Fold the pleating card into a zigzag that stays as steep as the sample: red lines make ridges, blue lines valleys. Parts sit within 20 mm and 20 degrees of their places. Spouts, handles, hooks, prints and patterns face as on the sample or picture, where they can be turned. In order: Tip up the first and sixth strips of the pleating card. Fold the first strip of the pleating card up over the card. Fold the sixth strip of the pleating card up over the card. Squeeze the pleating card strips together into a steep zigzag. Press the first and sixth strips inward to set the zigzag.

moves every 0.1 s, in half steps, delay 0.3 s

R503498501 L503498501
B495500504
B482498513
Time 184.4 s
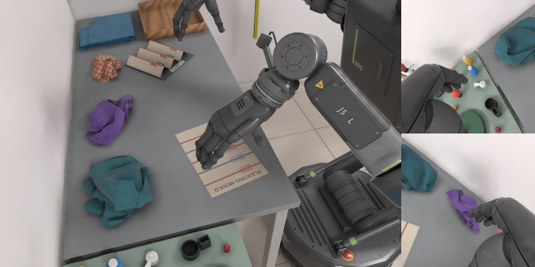C545 R491614457500600500403500478096t515488623i521606624m504606625r487607622l472604602e533598533 L505622357500600500597500523096t515512623i521394624m504394625r487393622l472396602e579609311

B468497522
B462496526
B467497523
B481498513
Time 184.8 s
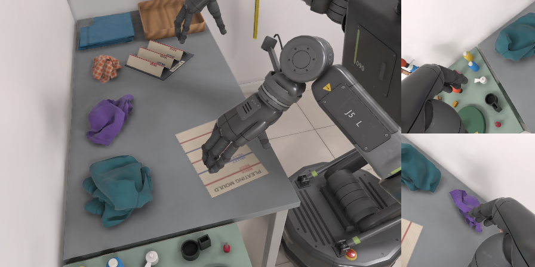C545 R494615455501600500403501475096t515488623i521606624m504606625r487607622l472604602e534598533 L511623355501600500597499525096t515512623i521394624m504394625r487393622l472396602e584609312

hold
hold
hold
hold
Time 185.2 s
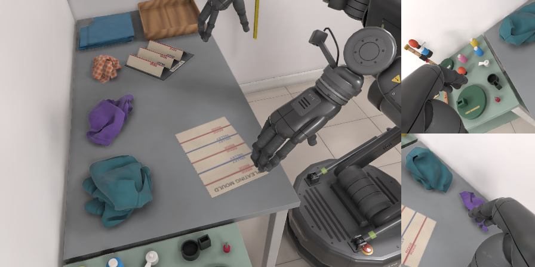C545 R508613453499600500405499470096t515488623i521606624m504606625r487607622l472604602e541598531 L530621354499600500595501531096t515512623i521394624m504394625r487393622l472396602e604609314

hold
hold
hold
hold
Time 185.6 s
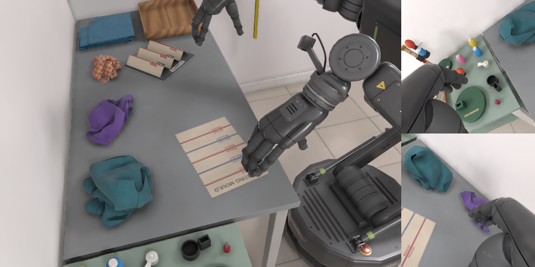C545 R505614452501600500405501470096t515488623i521606624m504606625r487607622l472604602e540598531 L526622353500600500595500530096t515512623i521394624m504394625r487393622l472396602e603609314

hold
hold
hold
R504498500499500498500
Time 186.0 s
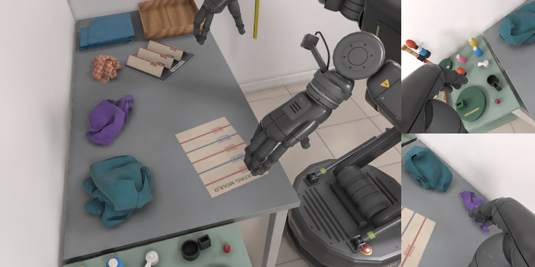C545 R505614452501600500405501470096t515488623i521606624m504606625r487607622l472604602e541598531 L527622353500600500595500530096t515512623i521394624m504394625r487393622l472396602e604609314

R506504494494500494500
R509510485489502490500
R512514478484504486500
R518518472480504480500e498510501
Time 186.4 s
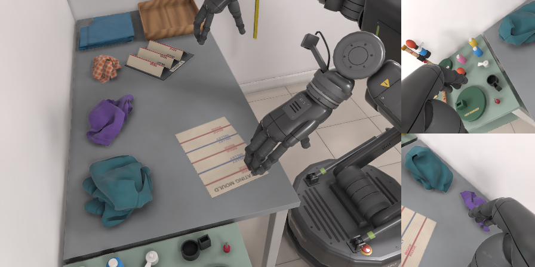C545 R506614452501600499405501470096t515488623i521606624m504606625r487607622l472604602e541598531 L527622353500600500595500530096t515512623i521394624m504394625r487393622l472396602e604609314

R524520466476506473500e500508504
R528520461470508467500e499512503
R533520455466512460500e498522504
R536518452463516452500e498524504
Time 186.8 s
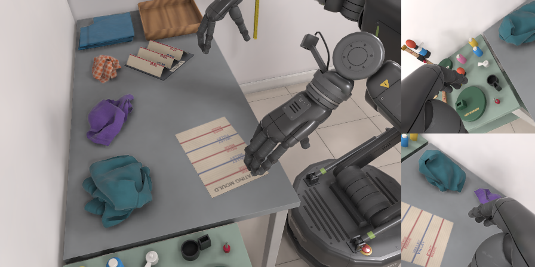C545 R509619445516597484405511472096t515488623i521606624m504606625r487607622l472604602e540601531 L527622353500600500595500530096t515512623i521394624m504394625r487393622l472396602e604609314

R538510448461518446500e497520499
R538502448459524438500e498524501
R537494446455528429500e500532507
R529484449455534422500e500534507
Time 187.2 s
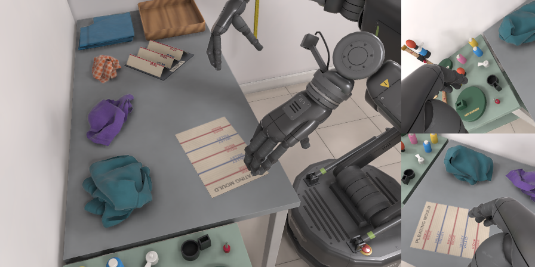C545 R516622435539583461408532476096t515488623i521606624m504606625r487607622l472604602e540604532 L527622353500600500595500530096t515512623i521394624m504394625r487393622l472396602e604609314

R518478451457538413500e499532503
R506468456458542403500e503534508
R487464464460544395500e503536505
R466464472462546387500e503538505
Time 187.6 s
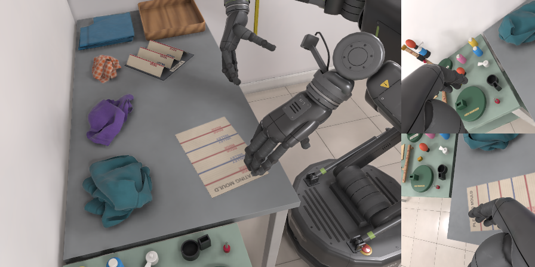C545 R524619423559538429430568478096t515488623i521606624m504606625r487607622l472604602e540610532 L527622353500600500595500530096t515512623i521394624m504394625r487393622l472396602e603609314

R444468483464548379500e505536504
R426480495465548373500e507538507
R411488504467546372500e507534507
R405492515465544378500e507526507
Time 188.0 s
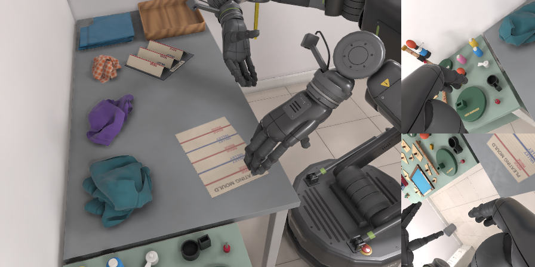C545 R516608414527466410498593464096t515488623i521606624m504606625r487607622l472604602e541619534 L527622353500600500595500530096t515512623i521394624m504394625r487393622l472396602e604609314

R408486523465540388500e507516507
R422472526466534405500e503500505
R435456524467530421500e500486504
R450444522470526434500e499476503
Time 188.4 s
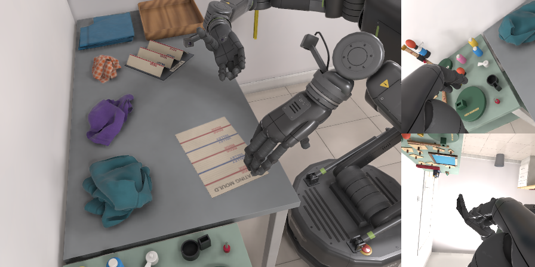C545 R496605416466449421549562438096t515488623i521606624m504606625r487607622l472604602e542623535 L527622353500600500595500530096t515512623i521394624m504394625r487393622l472396602e604609314

R462442522474524441500e499470503
R469452522478522443500e499466503
R475466520481520443500e500464504
R484478520486518440500e502468503
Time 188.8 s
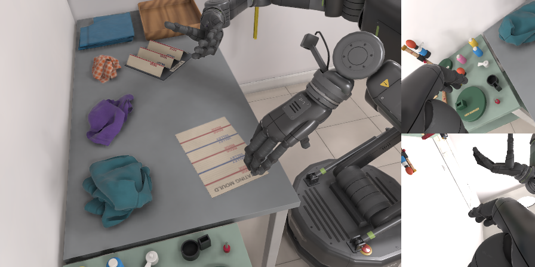C545 R480596423423467446554509417096t515488623i521606624m504606625r487607622l472604602e542619536 L527622353500600500595500530096t515512623i521394624m504394625r487393622l472396602e604609314

R493490519490516440500e503472505
R501506516494514435500e504466502
R506520517497514436500e504470502
R506534520502516435500e502478499
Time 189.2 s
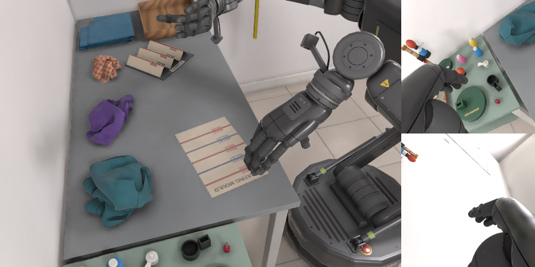C545 R475592427410491458543483411096t515488623i521606624m504606625r487607622l472604602e542614537 L527622353500600500595500530096t515512623i521394624m504394625r487393622l472396602e604609314

R503558527507516432500e500494500
R500572533510518430500e498502497
R501588539514516432500e495514496
R509586541515514434500e494518494
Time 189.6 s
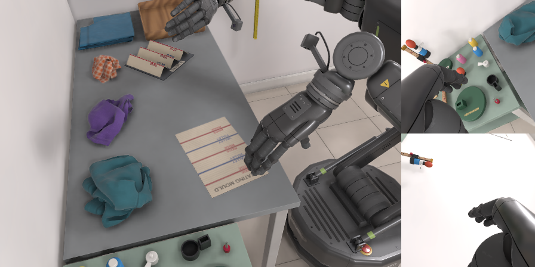C545 R475602433414542470516466407096t515488623i521606624m504606625r487607622l472604602e543608538 L527622353500600500595500530096t515512623i521394624m504394625r487393622l472396602e604609314

R518584540517510437500e494522494
R528570537516506443500e495518492
R536564534515502445500e496518493
R538552530511500450500e496518493
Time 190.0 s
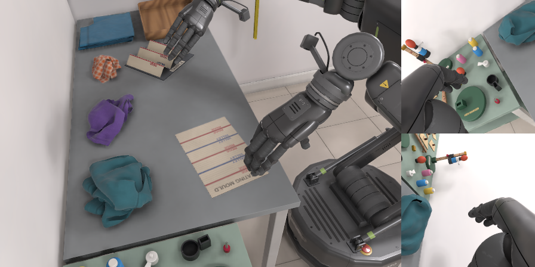C545 R477620440437576483493473404096t515488623i521606624m504606625r487607622l472604602e543610538 L527622353500600500595500530096t515512623i521394624m504394625r487393622l472396602e603609314

R540544527510498456500e496518493
R539534525510496460500e497516495
R540526522508496464500e497514495
R535518518507494470500e497512495
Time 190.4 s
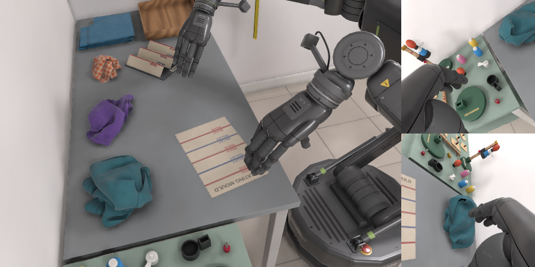C545 R485634448471595491484486402096t515488623i521606624m504606625r487607622l472604602e542614537 L527622354500600500595500530096t515512623i521394624m504394625r487393622l472396602e604609314

R531512516506494475500e497510495
R525508513504496481500
R520506509503496486500
R513502506502498492500
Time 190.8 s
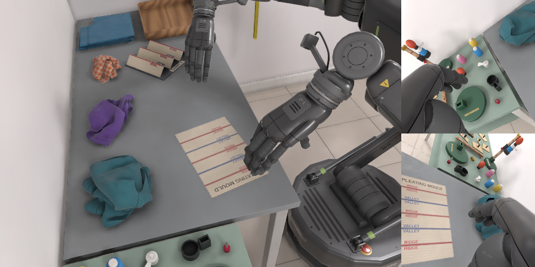C545 R494639452495600496486495401096t515488623i521606624m504606625r487607622l472604602e542617536 L527622353500600500595500530096t515512623i521394624m504394625r487393622l472396602e604609314

R508500502501498494500
hold
R503498501500500500500
R501498502
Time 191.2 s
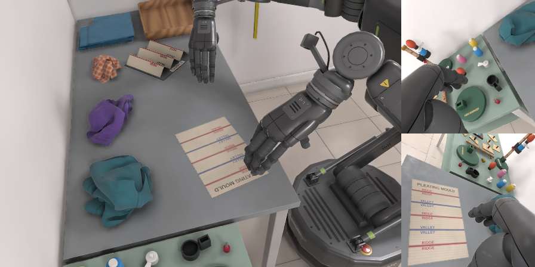C545 R498641454504600498488498401096t515488623i521606624m504606625r487607622l472604602e542618536 L527622353500600500595500530096t515512623i521394624m504394625r487393622l472396602e603609314

hold
hold
hold
R504496500
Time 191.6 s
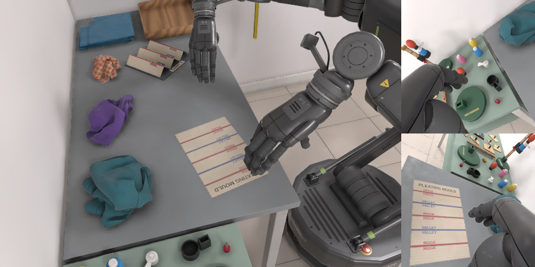C545 R498641454505600498488498401096t515488623i521606624m504606625r487607622l472604602e542618536 L527622353500600500595500530096t515512623i521394624m504394625r487393622l472396602e603609314

hold
hold
R502496499
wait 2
Li499500500m500505500r500501500
Li497500500m500529496r500518501l500505503
Li496500500m501553477r500547490l503533506
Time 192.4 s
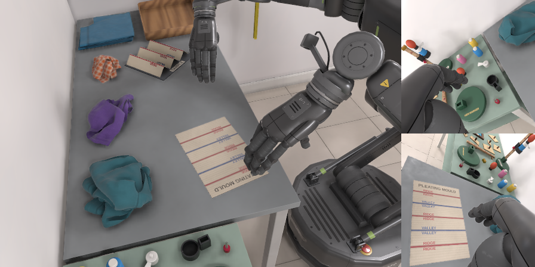C545 R498640454505600498488498401096t515488623i521606624m504606625r487607622l472604602e542618536 L527622353500600500595500530096t515512623i521394624m504394625r487393622l472396602e603609314

Li495500500m502552460r502562461l507560489
Lm502531456r503544450l507557460
Lm501510472r502518458l502529455
Lm500501489l501505470
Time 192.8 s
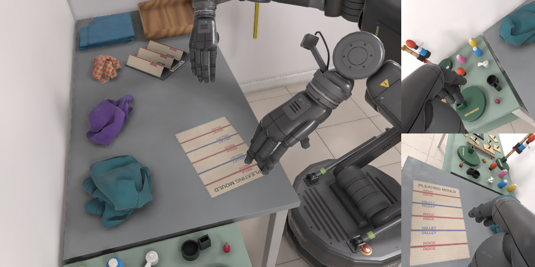C545 R498640454505600498488498401096t515488623i521606624m504606625r487607622l472604602e542618536 L527622353500600500595500530081t515512623i518395624m505437612r487429618l474418609e603609314

Lm500501496r500500494
Lr500500498l501500498
Ll501500498
Ri499500500m500495500r500499500 Lr500500499
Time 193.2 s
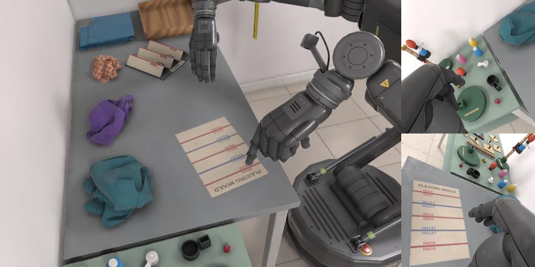C545 R498640454505600498488498401096t515488623i521606624m504606625r487607622l472604602e542618536 L527622353500600500595500530072t515512623i515395624m506456576r490460568l478461563e603609314

Ri497500500m500471496r500482501l500495503
Ri496500500m501447477r501452490l503467506 Ll500500499
Ri495500500m502448460r502438461l507440489
Rm502469456r502457449l507443460
Rm501489472r501483462l502471455
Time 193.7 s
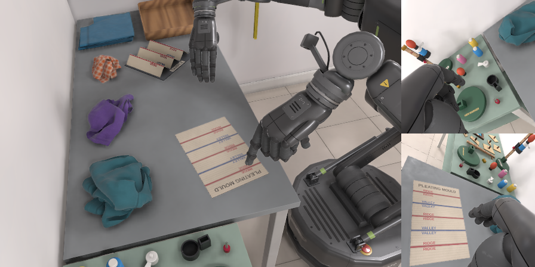C545 R498640454505600498488498401096t515488623i520606624m504596625r487602622l472603603e542618536 L527622353500600500595500530071t515512623i515395624m506457574r490460566l479461560e603609314

Rr501498481l500496471
Rm500500496l500501489
Rr500500495l501500496
Rt500502501i500492502r500500498 L503498501500502500500t500498501i500508502
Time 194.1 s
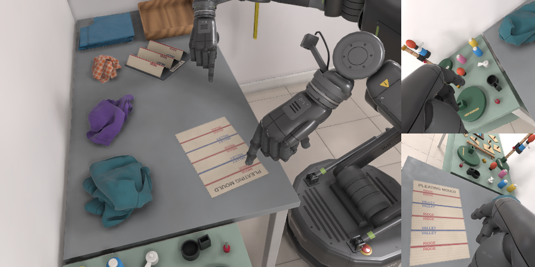C545 R498640454505600498488498401072t515488623i515605624m506544578r490541574l478537571e542618536 L527622353500600500595500530071t515512623i515395624m506457574r490460566l479461560e603609314

R502502499498494501500t500507502i500487502 L501504509501514502500t500493502i500513502
R501508497498488501500t500512501i500484497 L499512517501530502500t500488501i500516497
R500514496498486501500t500513501i500488494 L498520523502538503500t500487501i500512494
R500518496497486502500i500490487 L496528528500540504500i500510487
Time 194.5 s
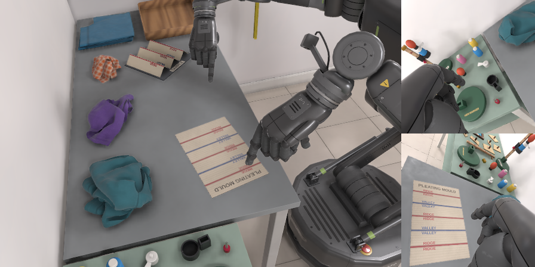C545 R498640454505600498488498401071t515488623i515604624m506544574r490540566l479539560e542618536 L527622354500600500595500530070t515512623i515396624m506457574r490460566l479461560e603609314

R500526496497486502500i501489486 L497540533500540504500i501511486
R498534494498484501500t500501497i501491489 L496546538502540503500t500498497i501509489
R497540492498484501500t500505493i500497495 L495554541502538503500t500495493i500503495
R499544491497486499500t500510485i500499498 L493562542502538503500t500490485i500501499
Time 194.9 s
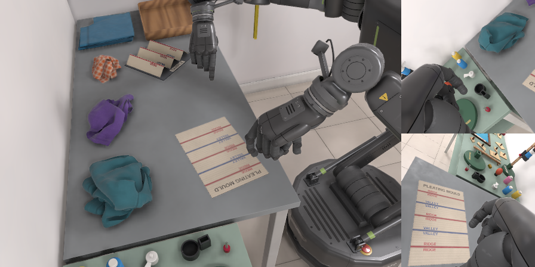C545 R498644453504600496499496400045t515503626i515582615m506544574r490540566l479539560e541621534 L526628359498600501600502502044t515497626i515418615m506457574r490460566l479461560e605615312

R498548494496486500500t500511484 L494570544502540503500t500489484e500536504
R497552492497484502500t500509490i500499500 L493574545502540503500t500492490
R497554492497486502500t500503503i501494499m500500499r500500499l500500498 L493576545502538503500t500497503i501507498m500500499r500499499l500500499
R499558491498486501500t500497503i500500501m500499500l500500499 L493582545502538503500t500503503i500501500m500499500l500499500
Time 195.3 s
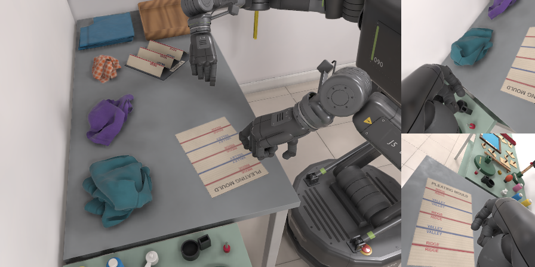C545 R497652451504600495508495400035t516510618i516576608m506544574r490540566l479539560e540625532 L525638366497600502597504477035t516490618i516424608m506457574r490460566l479461560e605621313

R497558492498486501500t500501498i500498500 L494584544502540503500t500499498i500502499l501500500
R497558492498484501500t501511493i501492497m500500498r500501498l500500499 L493582542502540503500t501489493i501507498m500500498r500500498l500500499
R498556494497484502500t502520492i503484494m500500497r500500497l501500497 L494580539500538504500t501482492i502514494m500500497r500500497l500500497
R500554493497486502500t500496499i499504501m500500501r500500501l500500501 L494576539500538504500t500504499i499496501m500500501r500500501l500500501
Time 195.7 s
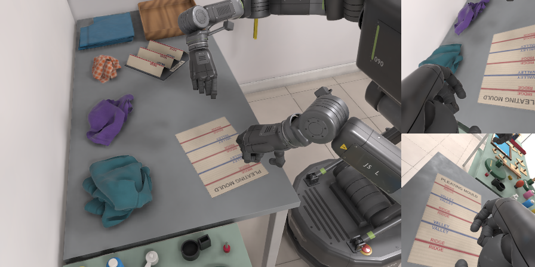C545 R496664450504600493519493402027t516516612i517572607m506544574r490540566l479539559e540630530 L523655376496600505587506450026t516484612i517428607m506457574r490460566l479461559e604630315

R498550494497486502500t500494500i499509503 L496574535502540503500t500506500i498491503
R498546494498486501500t499490501i498512503l500500502 L496566531502540503500t500509501m500500502r500500502l500500502
R500540496498486501500t500497500e493512478 L495558527502540503500i499496501m500500501
R500534496498486501500 L498548523500538504500
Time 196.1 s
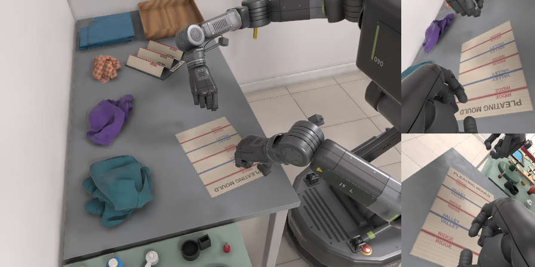C545 R495677448504600492530491405010t517528605i518564604m506543572r490540564l479539557e539636526 L521672385495600507569508428011t516473605i518436604m506456572r490460564l479461558e601639319

R499518498498490501500 L500528514499524503500i500499500e484510515
Le492498505
hold
hold
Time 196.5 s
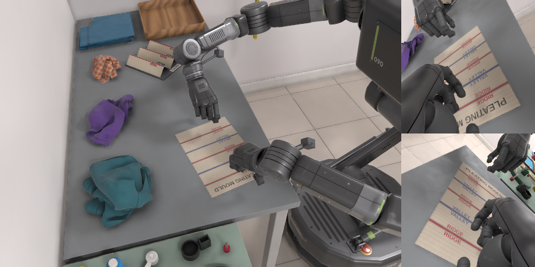C545 R494686447504599491540490409025t516519607i516575607m506543574r490540566l478539560e538639521 L520686391495599509545510411025t516481606i516425608m506456574r490460566l478461560e597646325

hold
hold
hold
L503496498
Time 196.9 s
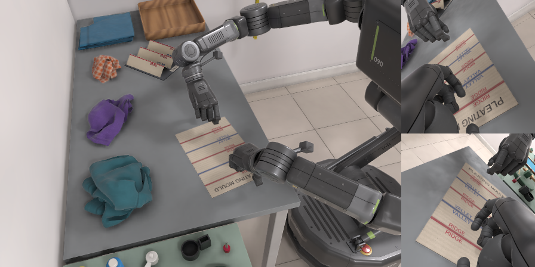C545 R495687447504599490542489410026t516519607i516575607m506543574r490540566l478539560e538640521 L520687392495599509542510410026t516481606i516425608m506456574r490460566l478461560e596646326

hold
hold
hold
R504514502 L500514507500502500500
R504530507 L499530513
